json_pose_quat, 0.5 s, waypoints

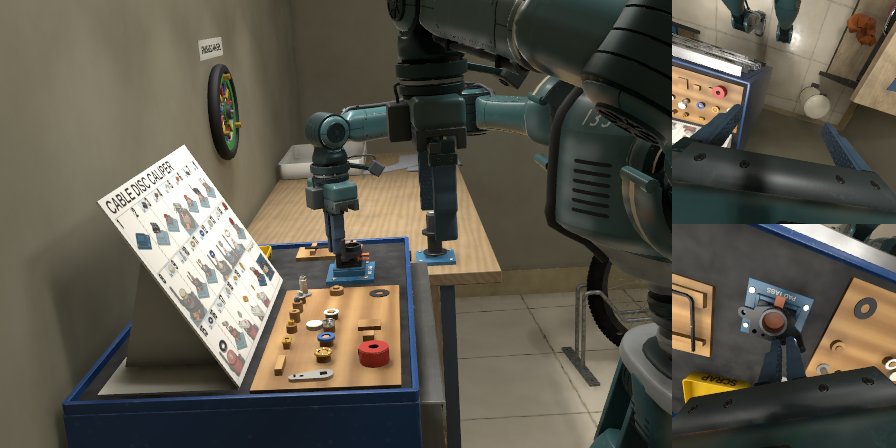R 440 -391 64, 0 0 -100, -44 90 0, 8. L 326 183 263, 0 0 -100, 0 100 0, 110. Base. Camera 419 954 466, 1 -97 -26, -100 1 -8
{"right": {"position": [0.440, -0.391, 0.064], "rotation": [0.001, -0.228, 0.974, 0.000], "gripper": 0.008}, "left": {"position": [0.326, 0.183, 0.263], "rotation": [0.001, 0.000, 1.000, 0.000], "gripper": 0.110}, "base": [0.000, 0.000, 0.000]}

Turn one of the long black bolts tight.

{"right": {"position": [0.439, -0.392, 0.064], "rotation": [0.001, -0.206, 0.978, 0.000], "gripper": 0.000}, "left": {"position": [0.326, 0.184, 0.263]}}
